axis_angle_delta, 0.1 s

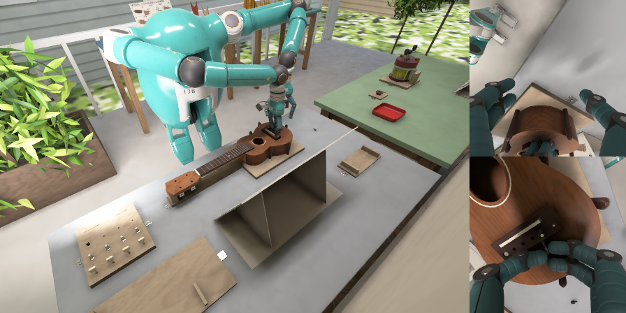R 428 204 65, 7 1 -100, -91 42 -6, 0, tips 0 -9 129, 12 9 131, -12 7 129. L 332 306 59, 18 -21 -96, 77 64 0, 89, tips 0 54 145, 12 -53 147, -12 -53 147. Base. Camera 1004 -347 646, -63 37 -68, 54 84 -3

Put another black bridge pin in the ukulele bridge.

right position: 0.0 0.0 0.0; gripper: 0.0; thumb: 0.0 0.1 -0.1; index: 0.0 -0.1 -0.1; middle: 0.0 -0.1 0.1
left position: 0.0 0.0 0.0; gripper: 8.9; thumb: 0.0 0.0 0.0; index: 0.0 0.0 0.0; middle: 0.0 0.0 0.0
